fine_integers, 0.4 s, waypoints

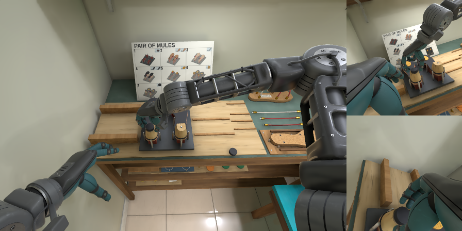R 528 -254 1021, 3 0 -100, 96 27 3, 43, tips 15 18 124, 24 76 126, 6 75 126, -10 40 66. L 437 -51 1107, -14 -39 -91, -70 69 -18, 96, tips 15 12 123, 21 -106 124, 4 -106 125, -13 -107 122. Head -46 50. Camera 213 -56 1522, 44 -46 -77, -72 -69 0
52806,-25421,102103,18909,24838,322,4256,1489,1807,12401,2408,7579,12569,594,7546,12554,-992,4049,6601,43704,-5119,110702,10334,-26261,4532,9600,1504,1199,12309,2109,-10566,12423,398,-10620,12530,-1253,-10690,12154,-8099,8771

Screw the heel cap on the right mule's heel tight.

52908,-25664,102093,11784,29044,468,4329,1499,1771,12404,2326,7661,12560,591,7514,12554,-991,3986,6515,43729,-5138,110691,10347,-26264,4527,9600,1501,1198,12309,2112,-10565,12424,397,-10619,12530,-1256,-10690,12154,-8081,8777
